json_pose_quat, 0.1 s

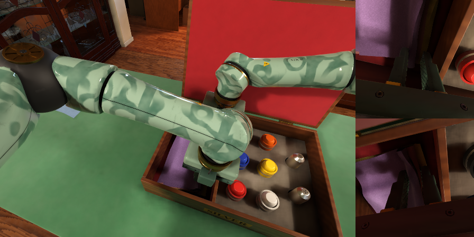R 520 -163 55, 4 6 -100, -42 -91 -7, 20. L 354 -89 56, 4 6 -100, -42 -90 -8, 20. Base. Head -6 49. Camera 188 -8 488, 66 -6 -75, -10 -100 0
{"right": {"position": [0.520, -0.163, 0.055], "rotation": [0.034, -0.976, 0.214, -0.012], "gripper": 0.020}, "left": {"position": [0.354, -0.089, 0.056], "rotation": [0.036, -0.975, 0.217, -0.014], "gripper": 0.020}, "base": [0.000, 0.000, 0.000], "head": [-0.098, 0.850]}

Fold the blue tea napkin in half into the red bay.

{"right": {"position": [0.520, -0.165, 0.065], "rotation": [0.003, -0.977, 0.214, -0.007]}, "left": {"position": [0.353, -0.090, 0.067], "rotation": [0.005, -0.976, 0.217, -0.009]}}
